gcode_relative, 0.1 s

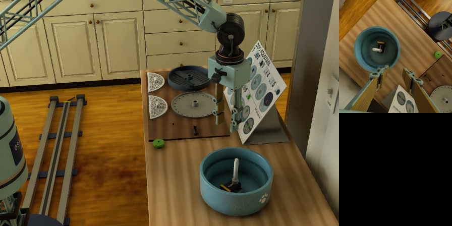R 944 -215 216, 0 -1 -100, -58 81 -1, 54. Base. Camera 649 -1434 1079, 6 83 -55, 99 -10 -3

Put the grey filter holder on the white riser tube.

G91 G1 X-1.1 Y22.5 Z-2.7
